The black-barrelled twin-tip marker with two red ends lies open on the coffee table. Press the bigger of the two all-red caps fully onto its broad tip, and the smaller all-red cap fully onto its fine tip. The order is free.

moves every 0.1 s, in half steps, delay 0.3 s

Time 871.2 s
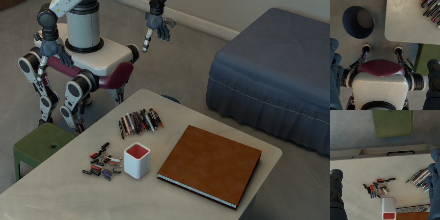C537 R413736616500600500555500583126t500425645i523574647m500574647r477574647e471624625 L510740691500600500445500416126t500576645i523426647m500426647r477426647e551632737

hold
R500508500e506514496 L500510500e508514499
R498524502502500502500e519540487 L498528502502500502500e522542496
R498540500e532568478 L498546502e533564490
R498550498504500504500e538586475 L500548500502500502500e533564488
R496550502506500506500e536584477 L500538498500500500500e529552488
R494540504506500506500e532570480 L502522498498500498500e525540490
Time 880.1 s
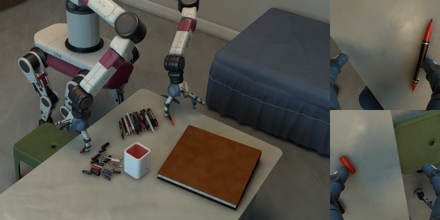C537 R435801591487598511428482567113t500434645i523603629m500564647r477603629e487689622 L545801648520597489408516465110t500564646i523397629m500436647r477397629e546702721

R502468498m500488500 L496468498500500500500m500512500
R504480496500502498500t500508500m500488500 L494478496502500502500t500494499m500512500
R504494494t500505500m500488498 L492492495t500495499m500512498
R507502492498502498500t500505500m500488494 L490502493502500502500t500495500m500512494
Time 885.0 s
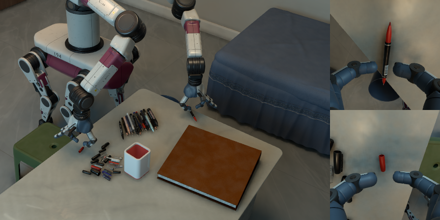C537 R441800581493600503408493538021t500480629i523601631m500518630r477601631e486688621 L558800649506600502406506468020t500520629i523400632m500482630r477400632e540707718

R500516500 L498516500
R500510500 L498512500
R500506500
Lt500501502
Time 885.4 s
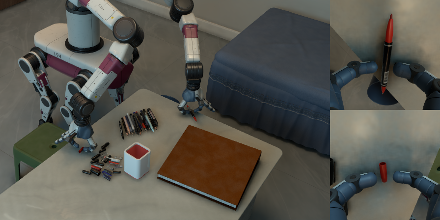C537 R441807581493600503408493539021t500480629i523601631m500518630r477601631e485694621 L557808651506600502405506468020t500520629i523400632m500482630r477400632e538711718

L502508502t500502503
Rt500503501i500502498m500496500r500502498 Lt500499503i500497497m500504501r500497497
Rt500504501m500495500 Lt500498502
Rm500495500 Lt500497502m500505500
Rt500503501m500495500r500502498 Lm500505500
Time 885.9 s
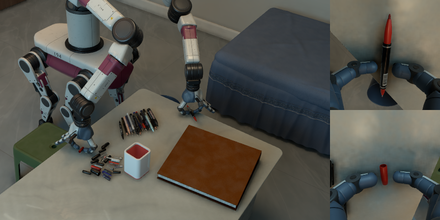C537 R441808581494600502408493539020t500480628i523601631m500518630r477601631e484694621 L557808651506600502405506469019t500519627i523400632m500482630r477400632e536712718

Rt500503501m500495500 Lt500498502m500505500
Rm500495500 Lt500498502m500504501
Rt500503501m500495500 Lt500498502m500504501
Rt500499501m500499500 Lt500497502m500505501
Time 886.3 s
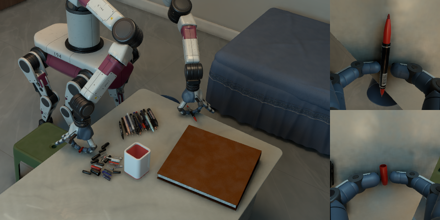C537 R441808581494600502408493539012t500484628i523600631m500513630r477600631e484695621 L556808651505600501405506469012t500516627i523401633m500487630r477401632e537712718

Rt500501499i500501499m500496497r500502499 Lt500501501m500501499
Rt500504497i500498502m500491494r500498501 Lt500498499i500498498m500505496r500498498
Rt500506497i500495504m500489493r500494504 Lt500496498i500502501m500509494r500502501
Ri500493505r500494505 Lt500495498i500505504m500510494r500505504
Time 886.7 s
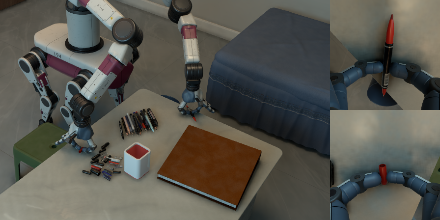C537 R441808581494600502408493539006t500485629i523600631m500509631r477600632e484694621 L556808651506600501405506469007t500515628i523401633m500491631r477401633e537711718

Rt500507497i500493505m500490495r500494505 Lt500495499i500505504m500510495r500505504
Rt500505498i500493505m500493497r500493504 Li500503502r500503502
Ri500493504r500493504 Li500502502r500502502
Ri500495503m500492496r500494504 Lt500494499i500502501r500502501
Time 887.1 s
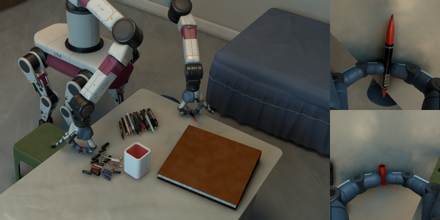C537 R441808581493600502408493539004t500486627i523595636m500507629r477596635e484695621 L556808651506600502405506469005t500514626i523406636m500492629r477406636e537712718

Ri500497502r500494504 L502506502
Ri500496502r500494503
R500500500 L502504502
R500494500i500498501 L502500502
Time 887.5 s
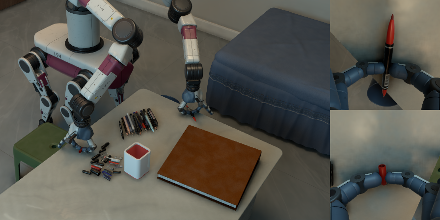C537 R441808581493600502408493539004t500486628i523587641m500508630r477587640e484695621 L556808651506600502405506469004t500514626i523412640m500492629r477412640e537712718

R500478500500498500500i500497501m500493496r500499501e504478496 L502484502
R500456498t500506498m500492496 L502462502
R505438508502498498500t500507497i500497501m500491495r500498501 L498444500500498502500
R514432523506496494500 L490436501502496506500
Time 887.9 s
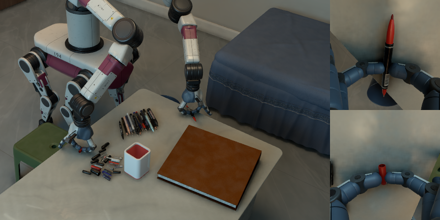C537 R441807581493600502408493538003t500486628i523584642m500507630r477582643e485693621 L557808651506600502405506468004t500514627i523415643m500492629r477415643e539711718

R527438544513492487500i500498501m500489494r500497501 L480442503503490514500
R539448563520488479500 L470456502504484522500
R549458576524484476500 L460470501504482528500
R552462580526482474500 L458474503504480532500t500493497i500496497m500510496r500496498
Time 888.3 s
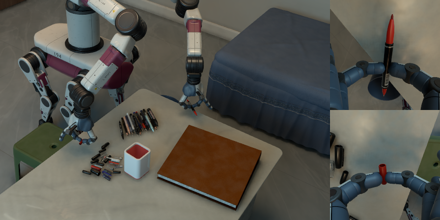C537 R442796583495600504407494537003t500487628i523580644m500508630r477580644e488684622 L556798651505600502406505467004t500514628i523415643m500492629r477415643e545705721

R552462580526482474500 L458474505504480532500
R552460580526484474500i500499501 L456474503504480530500
R552462582526484474500 L456476503506480531500
R554462580526484472500 L458476505506480533500
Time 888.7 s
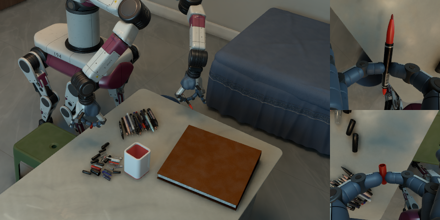C537 R452786598510598519404505526003t500487628i523579644m500507630r477579645e490673623 L548790652486599504411489455004t500514628i523415643m500492630r477415642e548703723

R554462580526484472500 L458476505504480532500
R554462580526482474500 L456476505504480530500
R552462580526482474500 L456476503504480530500
R554462580526484472500 L456476503504480530500
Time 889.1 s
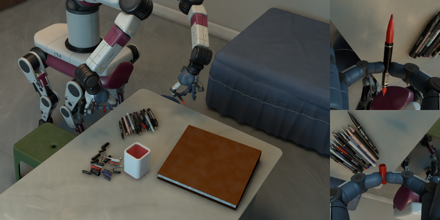C537 R464777615525589537404520517003t500487628i523578645m500507630r477579645e491665625 L538784652463593503423472442003t500513628i523416643m500492631r477412640e549704725

R552462582526484472500 L456476505504478530500
R554462580524484474500 L458474505504478532500
R554462580524482474500 L456476505504480532500
R554462580524482474500 L458476505504480530500
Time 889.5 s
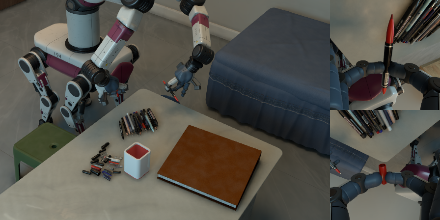C537 R475769633535575555407536510003t500487628i523578645m500507630r477579645e492660627 L528779653444583499440459431003t500513628i523416643m500492631r477412640e551707729

R554462580526484474500 L456476505504480530500
R554462580526484474500 L456476505504480532500
R547468570522486476500 L460480503504482528500
R538474555517488481500 L470484504502486522500
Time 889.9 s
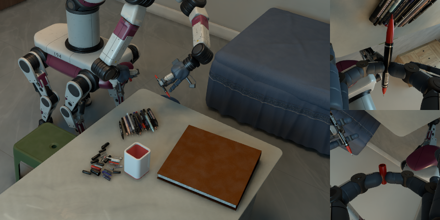C537 R487760650540557572415552506003t500487628i523578645m500507630r477579645e493656631 L519773654428569491462450422003t500513628i523416643m500492631r477412640e553712735

R524484534511494487500 L482490503501492514500
R511494515504498494500 L492496501
hold
R500500500
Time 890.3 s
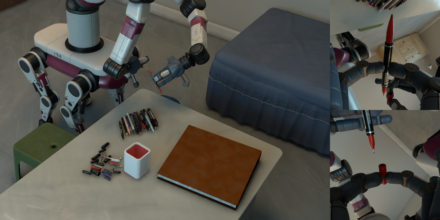C537 R497752665540539583423564507003t500487628i523578645m500507630r477579645e495655634 L511768654418554482483446417003t500513628i523416643m500492631r477412640e553717742

hold
hold
R504506496502500502500
R508510495
R511512493502502502500
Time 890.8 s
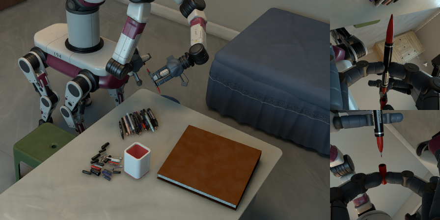C537 R498751667540536584425566508003t500487628i523578645m500507630r477579645e495655634 L510767655416551481485446417003t500513628i523416643m500492631r477412640e553718742

R509512491
R509512491
R509514491
R511512491
